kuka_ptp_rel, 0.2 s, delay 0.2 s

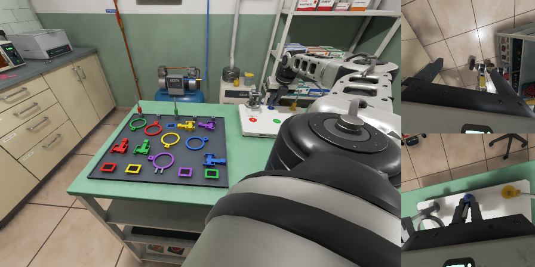R joints 89 103 -97 51 93 -66 10, 196 -808 921, 15 -26 -95, -87 -49 0, 12. L joints -30 124 32 98 119 -84 25, 420 358 1069, 0 0 -100, 0 -100 0, 110. Torso joints 399. Base. Head -55 40. Camera 89 -70 1282, 44 -63 -64, -82 -57 0

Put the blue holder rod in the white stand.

R: PTP_REL {A1 -0.10, A2 -0.15, A3 -1.24, A4 -0.08, A5 0.86, A6 1.03, A7 -0.01}
R: GRIP(0.0)
